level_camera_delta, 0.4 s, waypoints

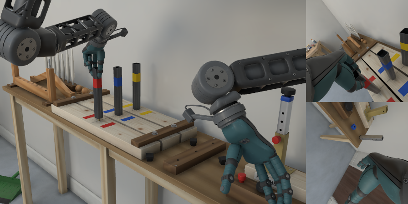R 183 368 551, -10 63 -77, 88 41 22, 96, tips 15 -12 123, 21 106 124, 4 106 125, -13 107 122. L -209 335 1291, 0 100 -1, 54 -1 -84, 19, tips 19 -27 124, 23 -63 125, 6 -60 124, -10 -43 56. Base. Camera 565, 0 33 94, 100 -1 0

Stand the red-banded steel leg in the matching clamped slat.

R500500501500500500500t500500500i500500500 L503501503500587498481t503451473i496526489m499517491r500500500 B500500500
